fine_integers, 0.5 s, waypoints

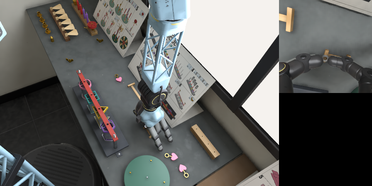R 277 -491 17, 1 -1 -100, -56 -83 0, 7, tips 0 -17 158, 30 116 164, 0 14 160, -30 115 165. Camera -172 -514 905, 57 9 -82, 23 -97 6
27735,-49090,1679,29997,-9204,125,736,0,-1677,15811,3034,11604,16445,0,1388,15982,-3034,11523,16465

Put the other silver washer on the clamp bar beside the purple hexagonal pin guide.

27725,-49088,3551,30004,-9211,113,0,0,-1377,15679,3034,10360,17194,0,885,15779,-3034,10305,17261
